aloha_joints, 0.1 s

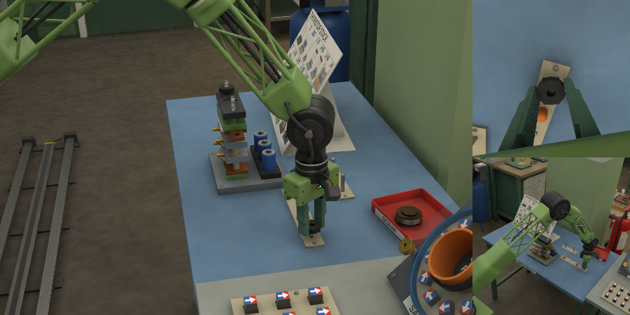R joints 20 50 93 0 37 41, 884 -294 24, 0 0 -100, -87 -50 0, 35. Torso joints 610. Base. Camera 592 -1401 793, 11 88 -46, 99 -16 -5
[0.342, 0.867, 1.619, -0.005, 0.650, 0.707, 0.33, 0.610, 0.000, 0.000, 0.000]

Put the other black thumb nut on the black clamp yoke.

[0.332, 0.827, 1.632, -0.004, 0.675, 0.618, 0.00, 0.610, 0.000, 0.000, 0.000]
